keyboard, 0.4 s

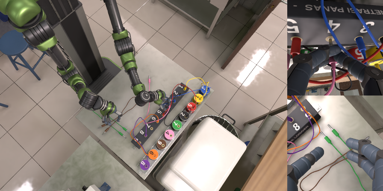R -167 1186 261, 17 91 -38, -96 8 -25, 36, tips 0 -27 145, 12 26 147, -12 26 146. L 170 1284 387, 57 79 -21, 56 -19 80, 0, tips 0 6 144, 12 1 145, -12 -16 148. Base. Camera 1369, 1 94 33, 100 -1 0

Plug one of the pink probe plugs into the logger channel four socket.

L> f7 s1 thumb 0 -5 -3 index 0 4 -2 middle 0 4 -2
